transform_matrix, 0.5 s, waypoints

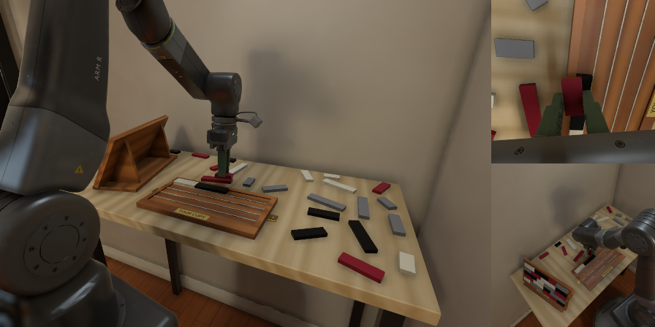R 497 13 67, -11 -1 -99, -94 -32 10, 23. Base. Camera -20 -363 342, 80 47 -37, 51 -86 0
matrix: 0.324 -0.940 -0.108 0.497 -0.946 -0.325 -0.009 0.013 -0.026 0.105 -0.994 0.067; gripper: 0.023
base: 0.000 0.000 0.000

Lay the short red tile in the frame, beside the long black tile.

matrix: 0.125 -0.981 -0.148 0.484 -0.992 -0.124 -0.019 -0.037 0.001 0.149 -0.989 0.049; gripper: 0.014
